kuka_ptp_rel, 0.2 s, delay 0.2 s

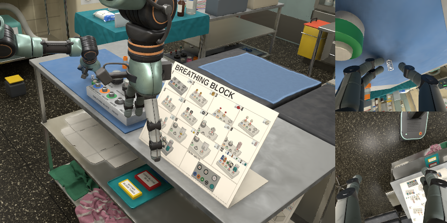R joints -14 129 120 119 -59 -63, 409 -386 363, 0 0 -100, 0 100 0, 126, tips 0 -75 146, 12 74 147, -12 74 147. L joints 4 28 78 -7 -75 -35, 454 572 31, 10 58 -81, -83 50 25, 31, tips 0 25 145, 12 -22 144, -12 -24 147. Torso joints 861. Base. Camera 242 -923 736, 32 80 -51, 94 -34 6

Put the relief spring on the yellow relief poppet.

R: PTP_REL {A1 0.34, A2 -0.53, A3 0.20, A4 -0.47, A5 -0.39, A6 0.26}
L: PTP_REL {A1 -0.72, A2 0.80, A3 2.27, A4 0.83, A5 -1.60, A6 0.04}
L: GRIP(39.1)
L: SET_index({index_x 0.0, index_y -0.6, index_z 1.4})
